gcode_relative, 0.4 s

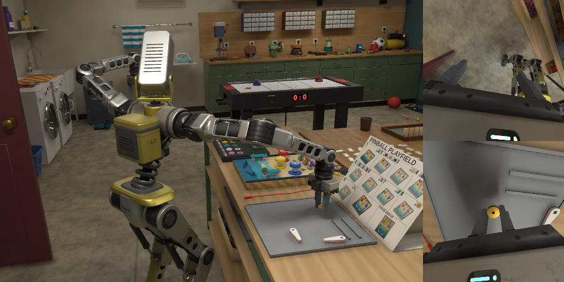R 272 -642 63, -1 0 -100, -34 -94 0, 25. L 294 448 359, 0 0 -100, 0 -100 0, 110. Base. Camera -912 -1145 748, 71 63 -32, 65 -76 -3

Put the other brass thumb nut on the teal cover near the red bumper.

T1 G91 G1 X27.6 Y52.1 Z8.0 A0.1 B0.0 C16.7 S15.9
